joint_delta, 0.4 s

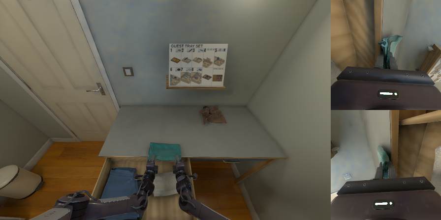R joints 1 16 -60 67 46 -5 -55, 480 -84 827, 92 7 -37, -37 0 -93, 11. L joints 20 21 -95 64 58 -25 -32, 480 85 824, 92 -8 -38, 38 0 93, 13. Torso joints 902. Base. Head 0 43. Camera 138 0 1618, 73 0 -68, 0 -100 0

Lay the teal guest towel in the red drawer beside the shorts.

R474535496590522464467495 L498539493596536473443494 B500500500
